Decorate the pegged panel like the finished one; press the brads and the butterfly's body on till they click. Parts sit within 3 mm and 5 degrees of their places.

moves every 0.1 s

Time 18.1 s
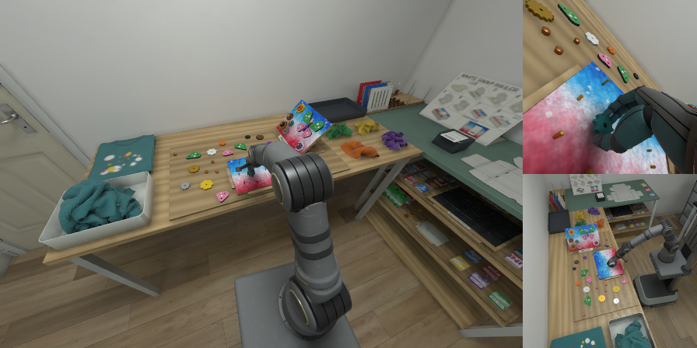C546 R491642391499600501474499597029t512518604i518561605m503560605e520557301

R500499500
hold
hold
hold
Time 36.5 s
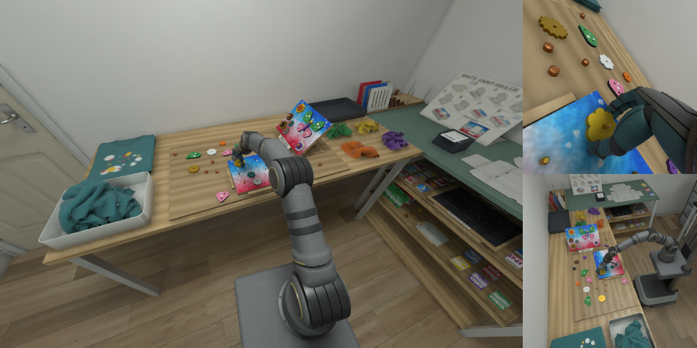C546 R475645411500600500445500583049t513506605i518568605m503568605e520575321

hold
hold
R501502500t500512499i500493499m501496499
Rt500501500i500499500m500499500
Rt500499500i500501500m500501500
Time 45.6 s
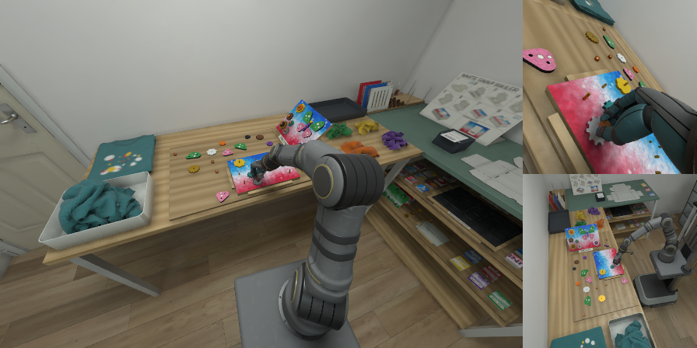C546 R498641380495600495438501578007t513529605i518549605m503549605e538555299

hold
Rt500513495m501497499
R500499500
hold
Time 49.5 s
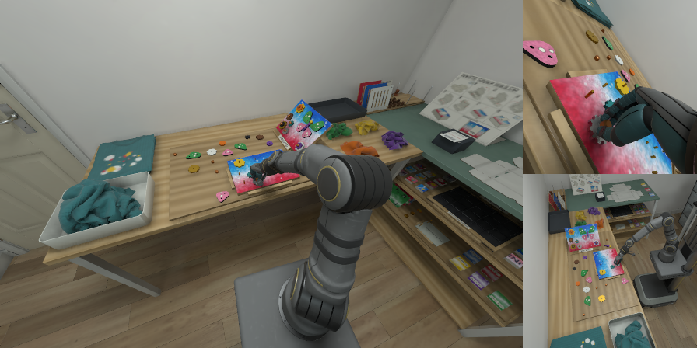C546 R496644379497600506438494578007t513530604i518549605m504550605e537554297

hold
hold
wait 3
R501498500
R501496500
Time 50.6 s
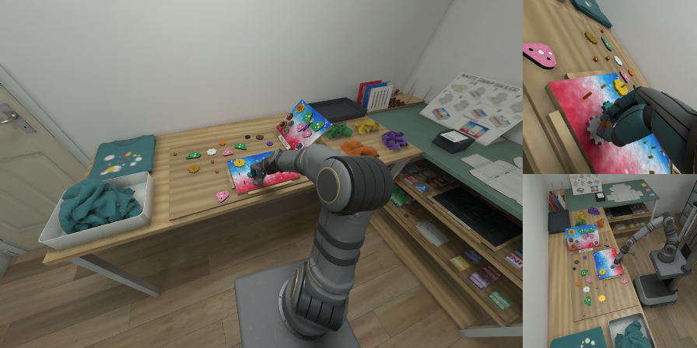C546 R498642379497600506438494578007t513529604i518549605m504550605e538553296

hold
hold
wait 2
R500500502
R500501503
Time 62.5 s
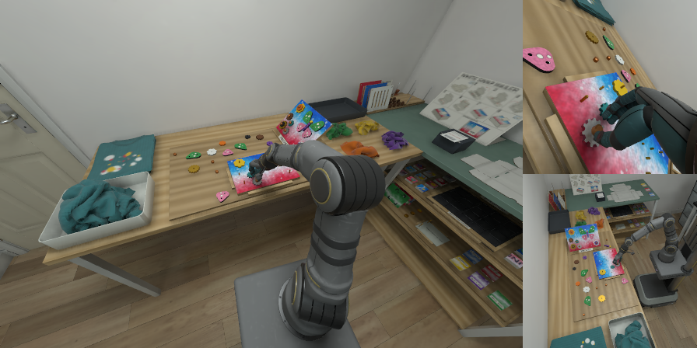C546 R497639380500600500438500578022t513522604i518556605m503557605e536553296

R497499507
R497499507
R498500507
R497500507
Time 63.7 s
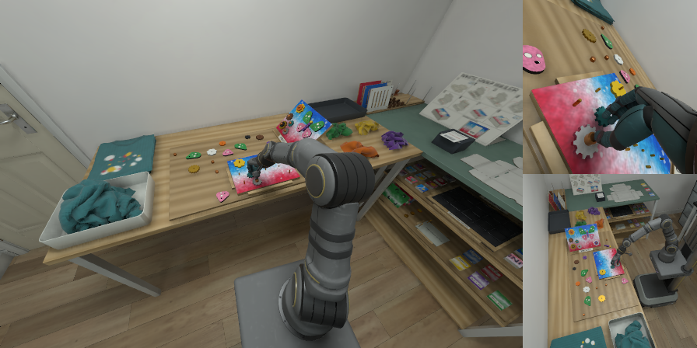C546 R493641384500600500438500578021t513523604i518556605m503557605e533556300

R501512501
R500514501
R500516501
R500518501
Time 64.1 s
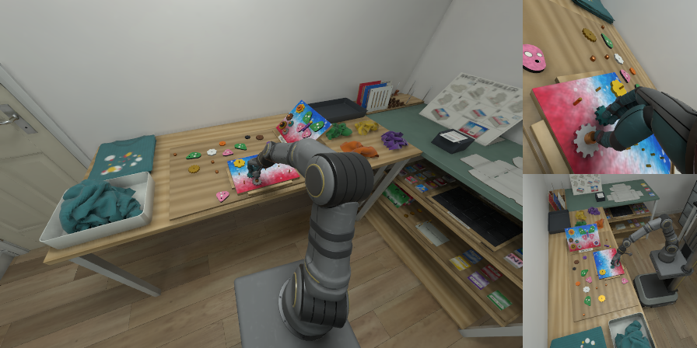C546 R493641384500600500438500578021t513523604i518556605m503557605e532556301

R500501502
Rt499498502
R499501502
hold
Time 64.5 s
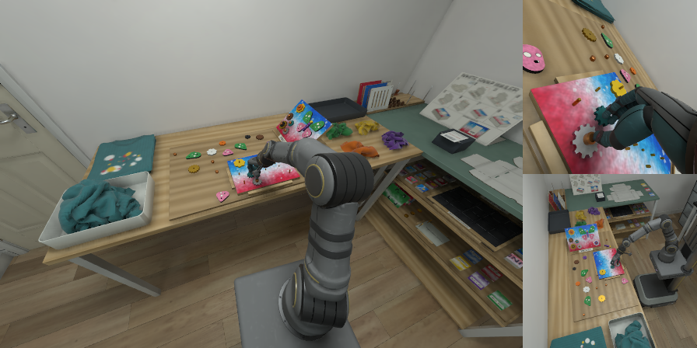C546 R495640385500600500438501578022t513522605i518556605m503557605e535555301

R500502500
hold
R500502500t499497500i500502500m500502500
R501499500t499490500i500508500m500508500
R501496500t499482499i500513500m500513500
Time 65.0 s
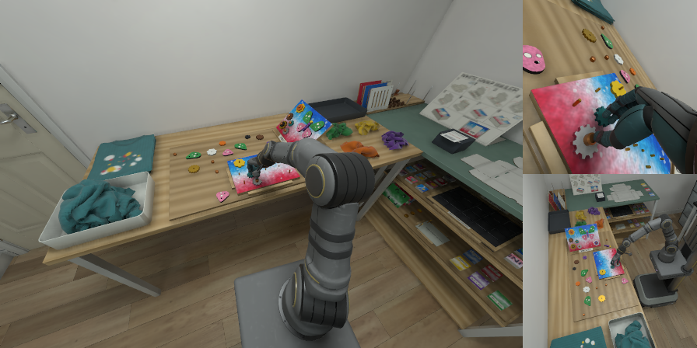C546 R495640384500600500438500578026t513520605i518559605m503559605e535555301

R500489500t499478499i500514500m500514500
R496483498500499500500t500489499
R484480490500495500500t501498500
R471481483500491500500t501503500m500501500
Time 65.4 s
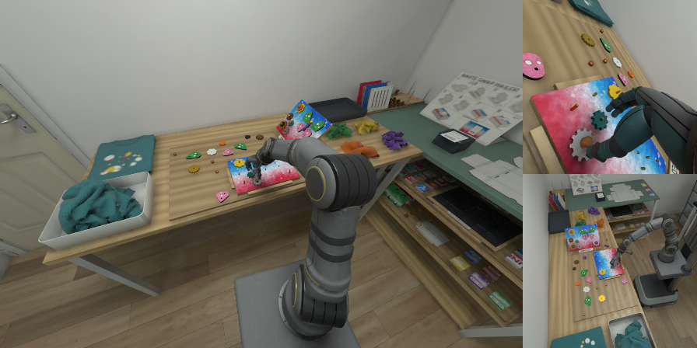C546 R494636384500600500437500578057t512502604i518572605m503572605e534554298

R458489474500488500500
R450498470500487500500
R446506467500487500500
R446510467500488500500
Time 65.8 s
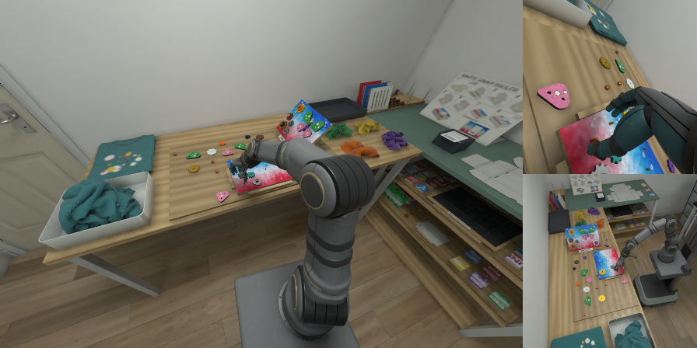C546 R477633373500600500426500567055t513505604i518573605m503573605e531553295

R449516469500490500500
R455520473500492500500
R469523481
R482521490
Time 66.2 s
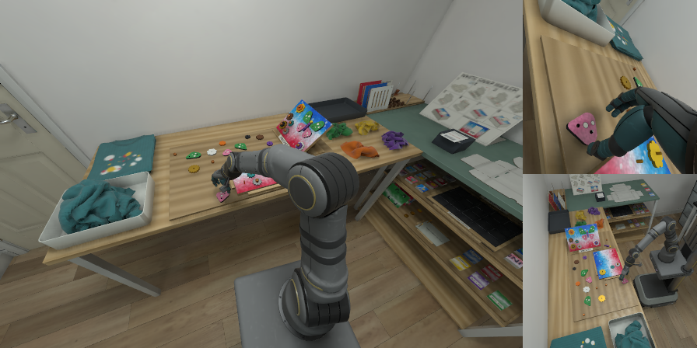C546 R462640364501600501419500559055t513505604i518573605m503573605e526554297

R493514496499499501500
hold
hold
R501500500500500500500
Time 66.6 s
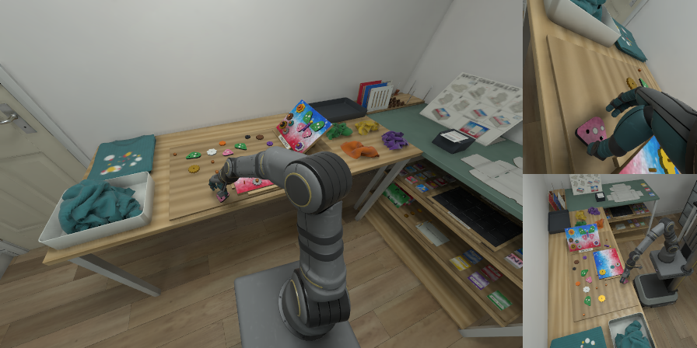C546 R460643363500600500419500558055t513505604i518573605m503573605e525555299

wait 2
R501503501
R501507501
R501512501501500501500
R500513500
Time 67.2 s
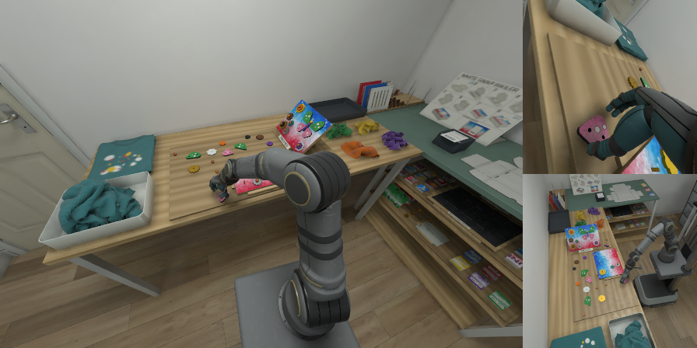C546 R460645363500600500419500558055t513505604i518573605m503573605e525555300

R500513500
R500511500
R501507501
R501504501
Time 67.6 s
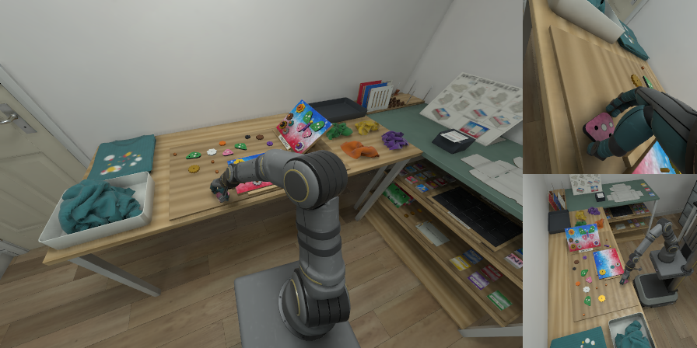C546 R460649363499600501419499558055t513505604i518573605m503573605e526557302

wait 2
Rt500503500i500497500m500497500
Rt500505500i500495500m500495500
hold
Rt500505500i500495500m500495500
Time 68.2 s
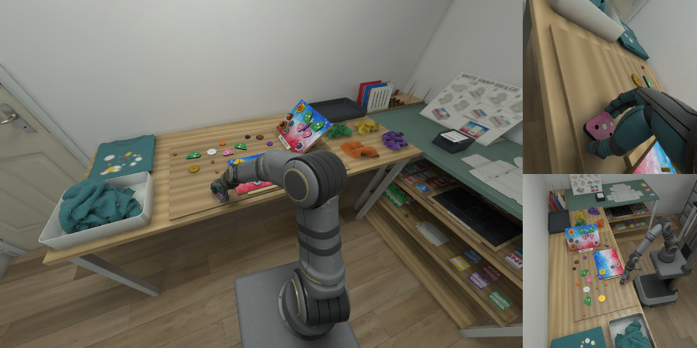C546 R460650363499600501419499558048t513508604i518569605m503569605e525557303

Rt500505500i500495500m500495500
Rt500505500i500495500m500495500
Rt500501500i499500500m500495500
Rm500495500
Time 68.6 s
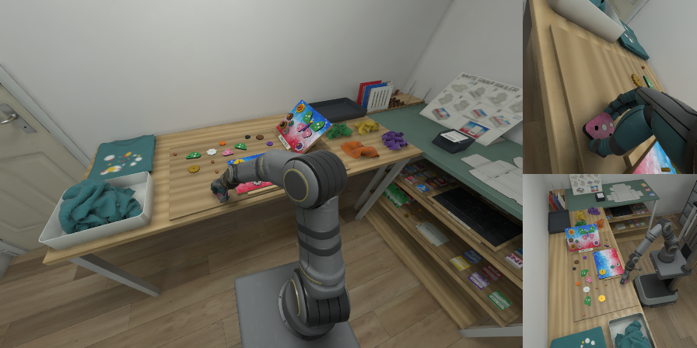C546 R460650363499600501419499558043t513509604i518565606m503565605e525557303

Rt500505500i500496500m500499500
Rt501513499i500491499m500497499
Rt501521497i500487498m500495498
Rt501521496m500494498
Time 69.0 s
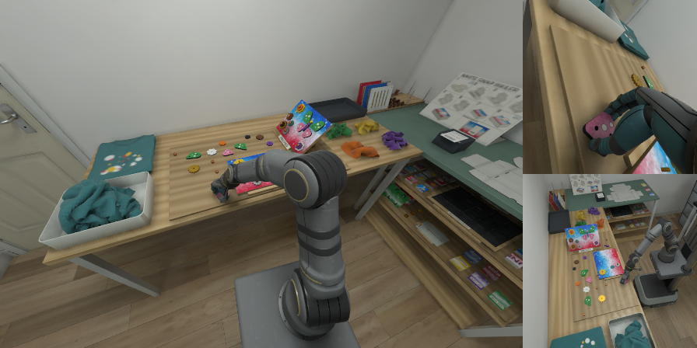C546 R460650363499600501419499558041t513510604i518564606m503564605e525557303

R500500500t501522496i499486497m500493498
R501493500
R504484500500501500500
R512468501500505500500t502521496
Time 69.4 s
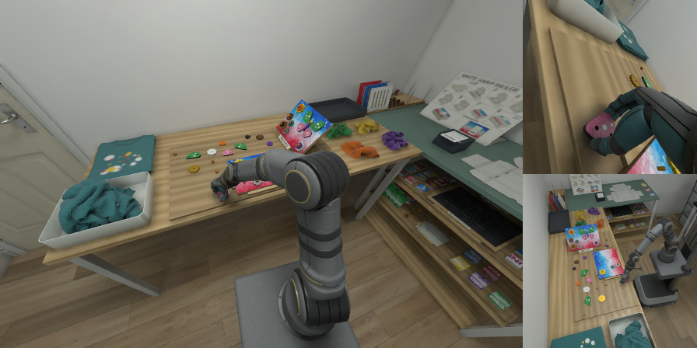C546 R460647363499600501419499559040t512511604i518564606m503563605e526556301

R524457501500511500500
R539456501499521500500
R553464501499531500500
R563476501499537500500
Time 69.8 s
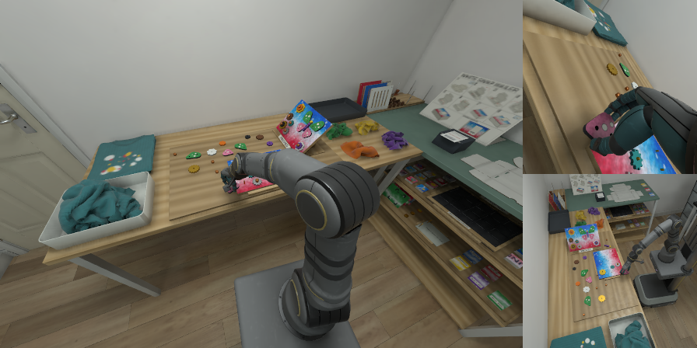C546 R474633363500600500437499578040t512511604i518564606m503563605e528550287

R568486502500540499500
R571493502500539499500
R571497502500538499500
R572499502500536500500
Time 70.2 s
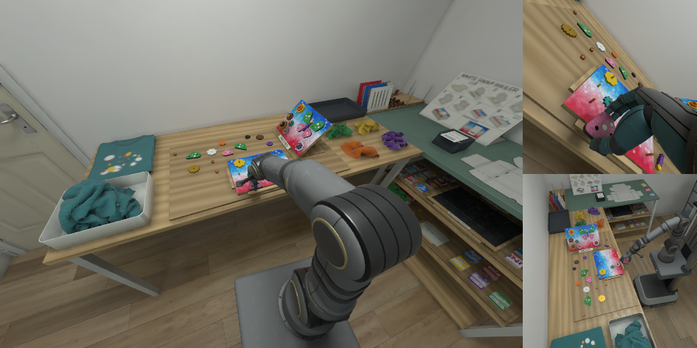C546 R498630364500600500479500598040t512511604i518564606m503563605e531548274

R572501502500535500500
R573501502500534500500
R572502502500533499500
R572502502500532499500
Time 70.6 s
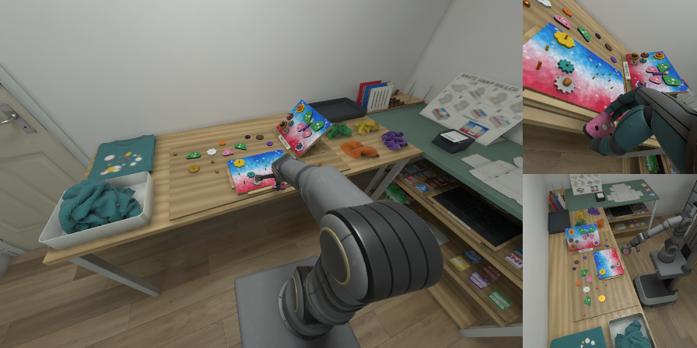C546 R522631364499600500519500598040t512511604i518564606m503563605e532547269

R572502502500531499500
R572502502500530499500
R572501502500529499500
R572501502499527499500
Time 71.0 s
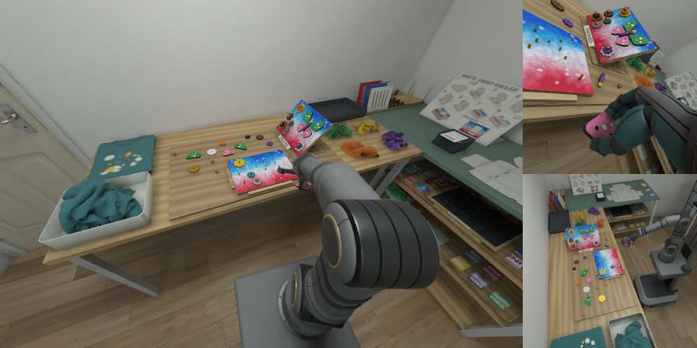C546 R547631365500600501552500586040t512511604i518564606m503563605e533547271

R572501502499526500500
R571500502500525500500
R571500502500525499500
R571500502500524499500
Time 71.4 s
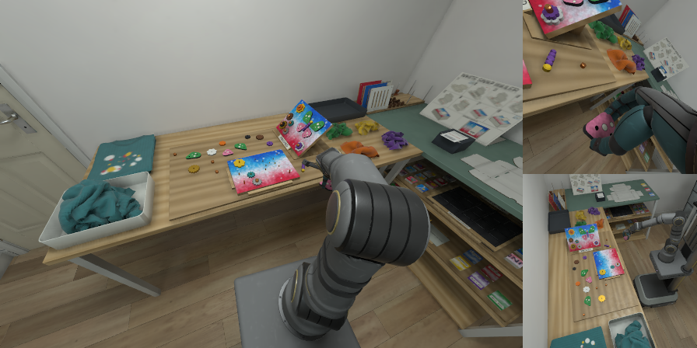C546 R572631365499600500575500566040t512511604i518564606m503563605e536548278

R571501502500523499500
R570502501500522499500
R565504501500521499500
R552506501500516499500
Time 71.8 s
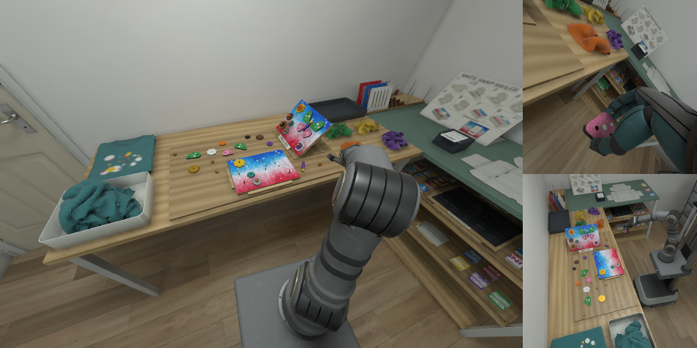C546 R595632366500600500590500544040t512511604i518564606m503563605e541550287

R537507501500510499500
R521505501
hold
hold
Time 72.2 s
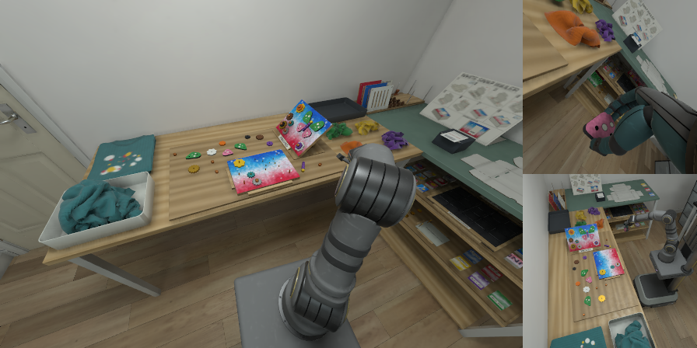C546 R603634366500600500592500539040t512511604i518564606m503563605e544552292

hold
hold
hold
hold
R499500501
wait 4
B504504501
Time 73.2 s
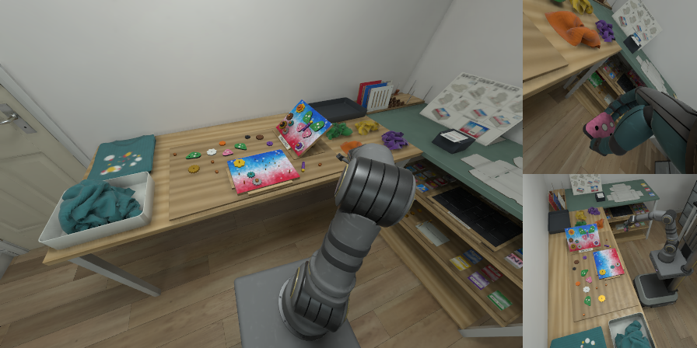C546 R602634366501600500592500539040t512511604i518564606m503563605e544552292

B512511503
R498499501500500500500 B520520505
B528527506
B535533508
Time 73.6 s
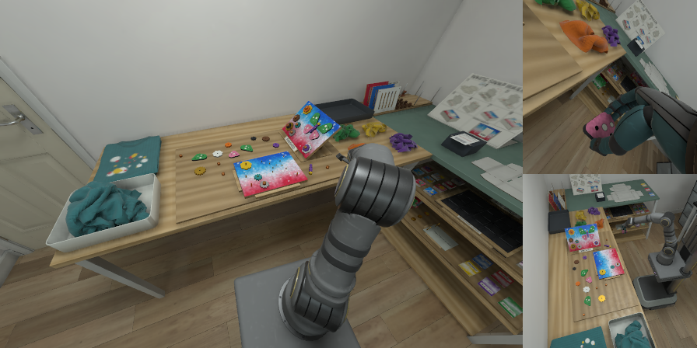C546 R600633365500600500592500539040t512511604i518564606m503563605e540551293

R499500501 B540538509
B544543510
B546545511
B547546511
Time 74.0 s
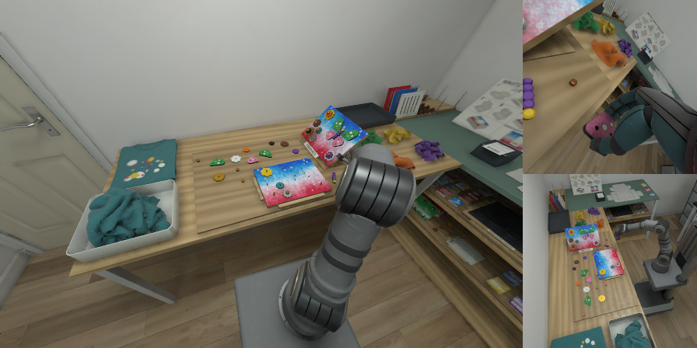C546 R599633371500600500592500539040t512511604i518564606m503563605e541551297

B547546511
B545544510
B542540509
B537535508
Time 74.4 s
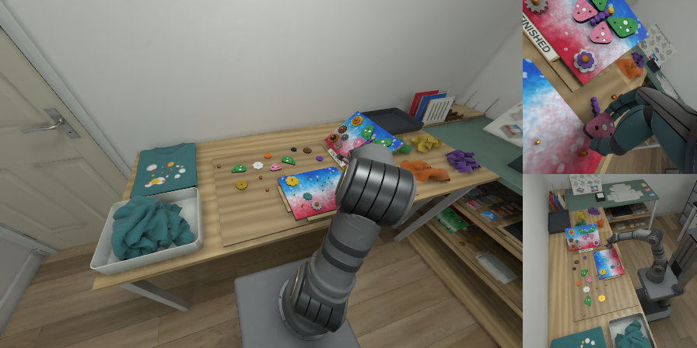C547 R594635364500600500592500539040t512511604i518564606m503563605e536553290

B530530507
B523523506
B516515504
hold
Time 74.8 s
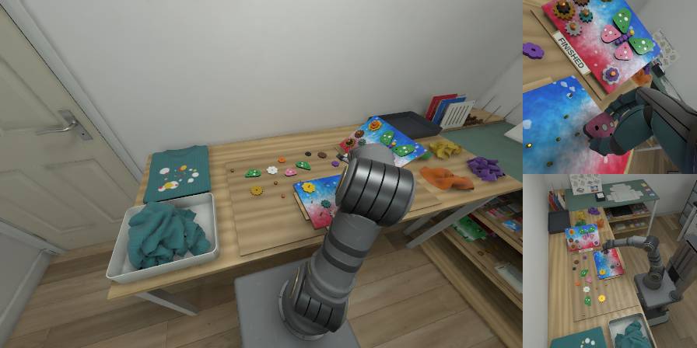C546 R600639364501600500593499538040t512511604i518564606m503563605e541557292

hold
hold
hold
hold
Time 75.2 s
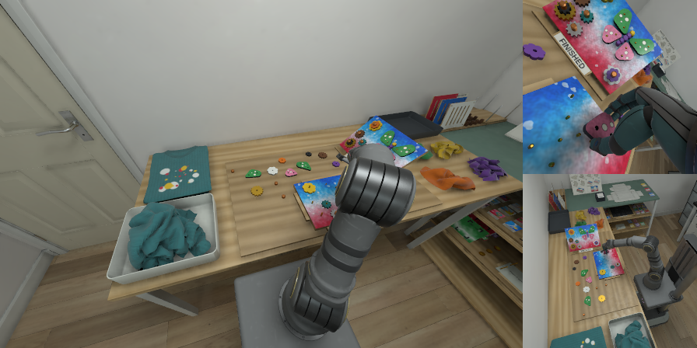C546 R600639365500600500593500538040t512511604i518564606m503563605e541557292

R499504501
R499508501
R498515501
R498518501
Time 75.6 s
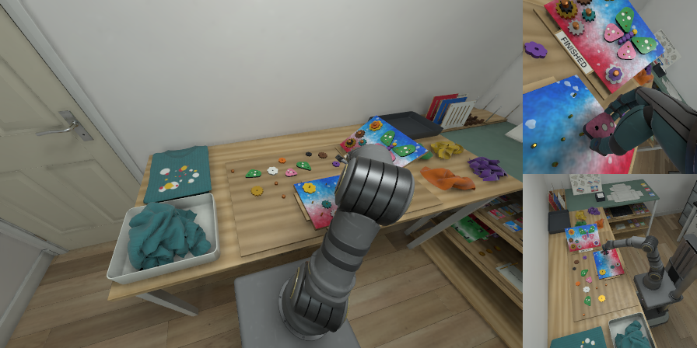C546 R600641365500600500593500538040t512511604i518564606m503563605e541557293

R499515501
hold
Rm502493499
hold
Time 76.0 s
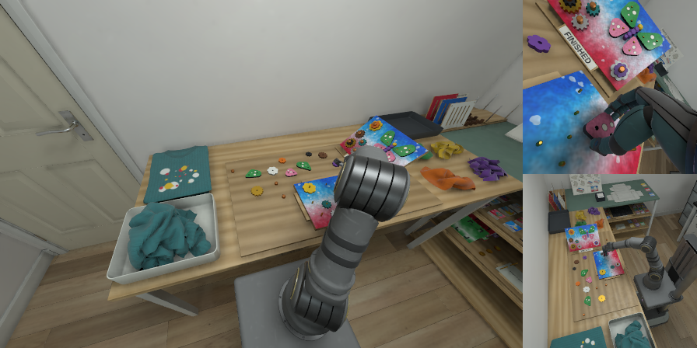C546 R600645365500600500593500538040t512511604i518564606m503564605e542558294

hold
R500500500
R500502500
R501504500500501500500
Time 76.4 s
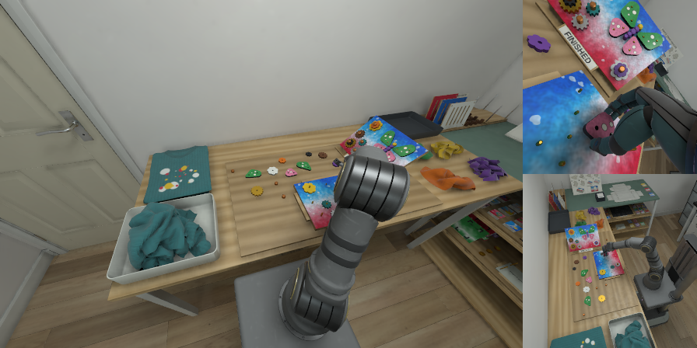C546 R600645365500600500593500538040t512511604i518564606m504564606e542558294

R501506500
R500506501
R500506501
R500506501
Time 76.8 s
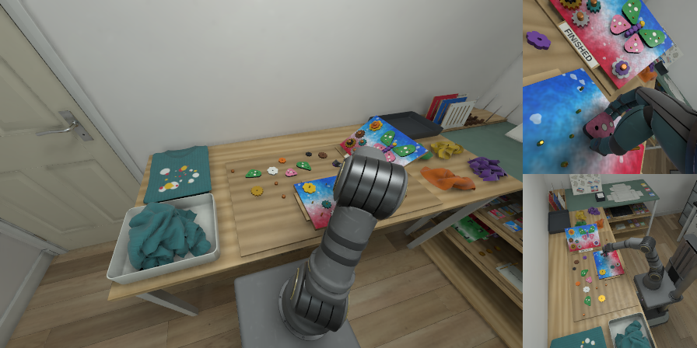C546 R600647365500600500593500537040t512511604i518564606m504564606e542559296

R500506500
R500505500
R500505500t503521496m500493498
R500504500
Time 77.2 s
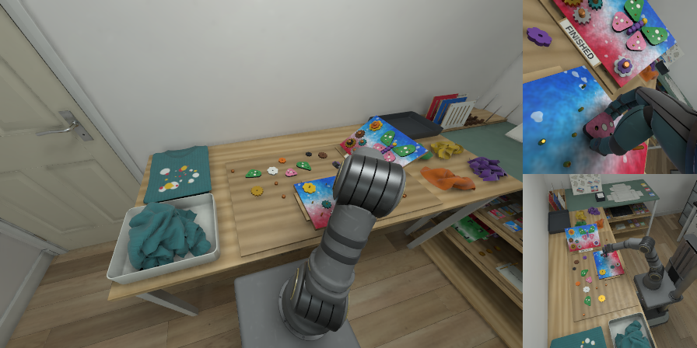C546 R600649365500600500593500537040t512511604i518564606m504564606e542559297

hold
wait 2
Rt501511499i499493499m500496499
R500499501t499500500i500499500m500499500
R500498501t500499500i500501500m500501500
